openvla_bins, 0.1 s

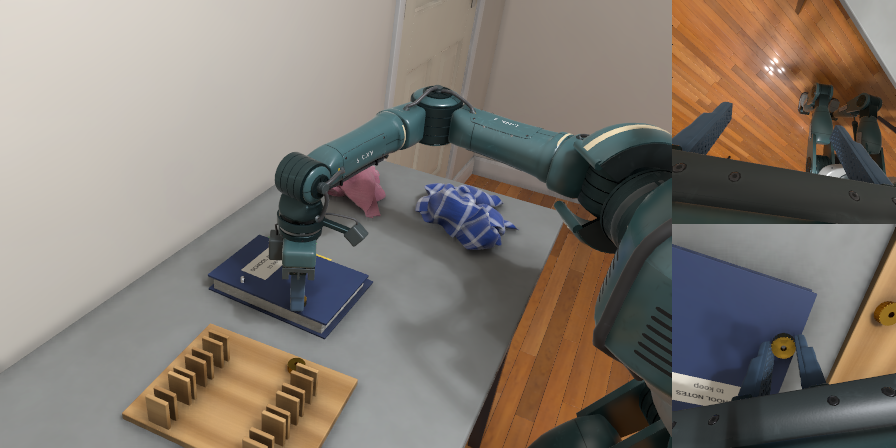R -61 114 948, -7 85 52, 2 52 -85, 25. L 226 249 294, -7 85 52, -8 -53 85, 110. Base. Camera 645, 7 -85 -52

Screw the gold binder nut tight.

128 128 128 125 167 152 49 128 128 128 128 128 128 255 128 128 128
